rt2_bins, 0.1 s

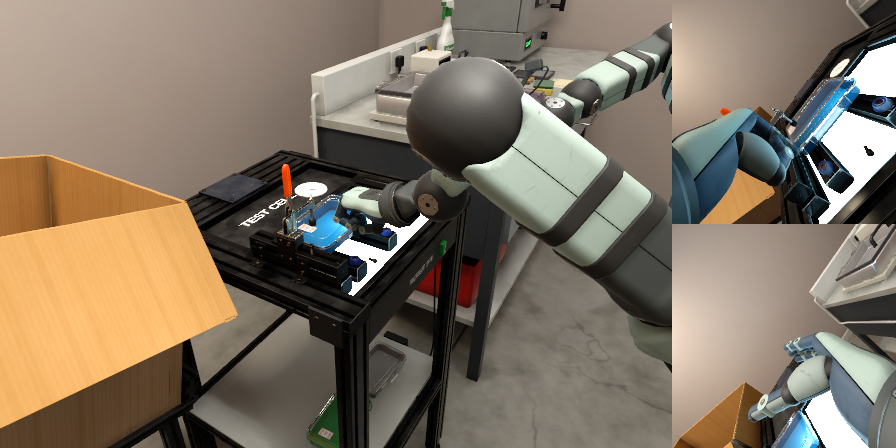R 518 -173 1097, 71 68 17, 71 -68 -19, 81, tips 13 -10 103, 18 89 104, 3 90 105, -11 90 102. L 544 80 937, 42 -3 -91, -90 11 -42, 0, tips 18 -36 68, 16 -31 101, 5 -36 62, -8 -34 56. Camera 170 656 1350, 50 -71 -50, -83 -56 -4

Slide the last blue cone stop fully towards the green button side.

0 128 128 128 128 128 128 0 128 128 128 128 128 128 128 128 128 128 128 128 117 130 141 128 124 128 255 128 128 128 128 128 128 128 128 128 128 128 128
